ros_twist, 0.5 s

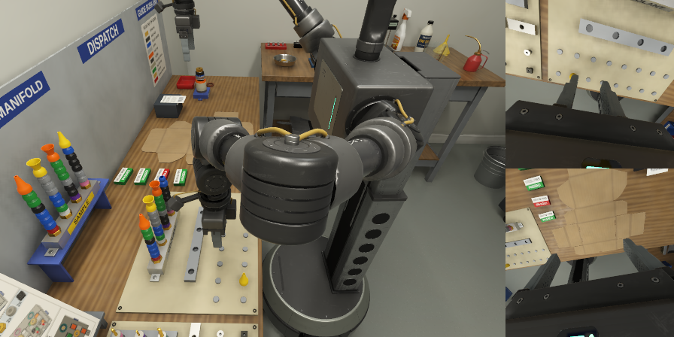R 556 -287 395, 0 0 -100, 0 -100 0, 110. L 435 312 153, 0 0 -100, -5 -100 0, 39. Base. Camera 379 734 726, -4 -76 -65, -100 4 2

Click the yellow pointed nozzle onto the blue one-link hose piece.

right_twist: {linear: {x: 0.000, y: 0.001, z: 0.000}, angular: {x: 0.00, y: 0.00, z: 0.00}}
right_gripper: {position: 0.110}
left_twist: {linear: {x: -0.099, y: 0.069, z: -0.092}, angular: {x: 0.00, y: 0.00, z: 0.00}}
left_gripper: {position: 0.039}
cmd_vel: {linear: {x: 0.000, y: 0.000}, angular: {z: 0.000}}
